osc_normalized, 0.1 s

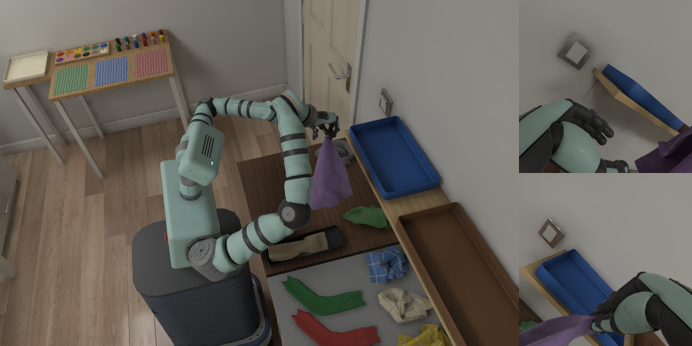R 513 -16 1328, 17 0 -98, 98 0 17, 0, tips 13 36 105, 19 42 106, 3 40 106. L 511 195 1112, 0 -100 -8, -100 0 0, 30, tips 13 -18 104, 18 -60 105, 3 -61 105. Base. Camera 181 -884 2262, 8 64 -76, 97 -22 -9

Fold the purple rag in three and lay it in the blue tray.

[0.000, 0.000, 0.000, 0.000, 0.000, 0.000, 1.00, 0.000, 0.000, 0.000, 0.000, 0.000, 0.000, 0.000, 0.000, 0.000, 0.000, 0.000, 0.000, 0.000, 0.000, 0.000, 0.24, 0.000, 0.000, 0.000, 0.000, 0.000, 0.000, 0.000, 0.000, 0.000, 0.000, 0.000, 0.000]
